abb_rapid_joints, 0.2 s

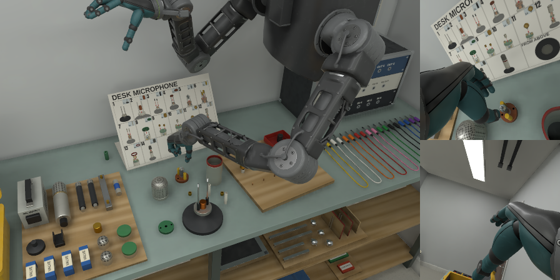R joints 36 15 -29 128 -6 -67 44, 583 -63 629, 76 30 -57, 61 -7 79, 96, tips 15 -12 123, 21 106 124, 4 106 125, -13 107 122. L joints 40 21 -82 92 44 -45 1, 388 -90 119, -3 -1 -100, -33 94 0, 36, tips 15 -21 124, 24 -72 126, 7 -72 126, -10 -40 66. Torso joints 603. Base. Camera 734 885 1009, -33 -71 -62, -91 41 2
T_ROB_R: MoveAbsJ [35.8,15.0,-29.2,127.5,-6.1,-66.9,44.2], vmax, fine, tool0;
T_ROB_R: g_MoveTo 96.0;
T_ROB_R: Set_thumb [15.0,-12.1,123.1];
T_ROB_R: Set_index [21.1,105.7,124.2];
T_ROB_R: Set_middle [4.0,106.3,125.3];
T_ROB_R: Set_ring [-12.5,106.7,121.6];
T_ROB_L: MoveAbsJ [39.8,20.9,-81.6,92.3,44.4,-44.5,0.9], vmax, fine, tool0;
T_ROB_L: g_MoveTo 35.9;
T_ROB_L: Set_thumb [15.4,-21.3,124.4];
T_ROB_L: Set_index [23.7,-72.2,125.6];
T_ROB_L: Set_middle [6.6,-72.3,125.5];
T_ROB_L: Set_ring [-10.2,-40.3,65.5];
Set_torso [603.1];
Set_base [0.0,0.0,0.0];

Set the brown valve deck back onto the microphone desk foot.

T_ROB_R: MoveAbsJ [35.8,14.9,-29.2,127.4,-6.1,-66.8,44.2], vmax, fine, tool0;
T_ROB_R: Set_thumb [14.9,-12.0,123.1];
T_ROB_L: MoveAbsJ [38.0,19.0,-82.6,88.6,40.0,-41.8,1.6], vmax, fine, tool0;
T_ROB_L: g_MoveTo 35.8;
T_ROB_L: Set_thumb [15.4,-20.8,124.4];
T_ROB_L: Set_index [23.7,-72.1,125.6];
T_ROB_L: Set_middle [6.6,-72.2,125.6];
T_ROB_L: Set_ring [-10.2,-40.6,64.9];
Set_base [-0.1,0.0,0.0];
